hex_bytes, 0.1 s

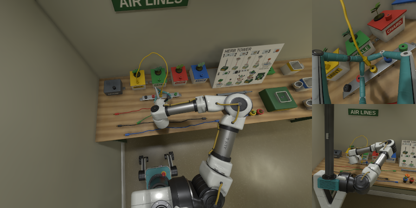R 33 771 412, 2 42 91, 43 81 -39, 10, tips 0 -9 165, 12 10 169, -8 -2 164. Base. Camera 847, 0 93 36, 100 0 0

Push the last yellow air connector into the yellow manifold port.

7F081B812800800800FFF800800800800800800800800800800800800
